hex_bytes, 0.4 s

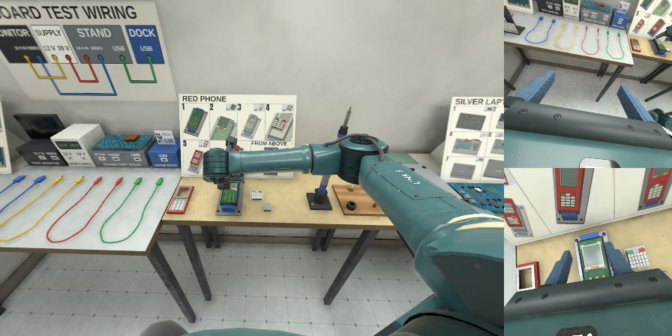R -75 423 488, 2 76 65, 100 1 -4, 58. L -559 273 -24, 3 50 87, 100 4 -6, 110. Base. Head -22 38. Camera 486, 0 61 79, 100 0 0

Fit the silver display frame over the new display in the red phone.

79B4C874E7F58747F5775800800800800800800000800800800800800
